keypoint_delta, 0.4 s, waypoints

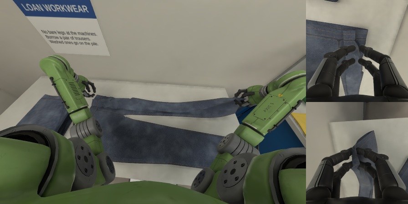R 507 488 350, 4 92 40, -8 40 -91, 0, tips 18 -12 145, 18 4 143, -18 6 143, -18 -9 145. L -407 516 428, 2 97 23, 8 -23 97, 6, tips 19 12 147, 18 -11 147, -18 -11 147, -18 11 147. Base. Camera 662, 0 82 57, 100 0 0

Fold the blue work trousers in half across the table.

R500500500500500499500500499t500521488i500474484m500473484r500531481 L488532518498508481495503453t500508500i500491500m500492500r500508500 B500500500
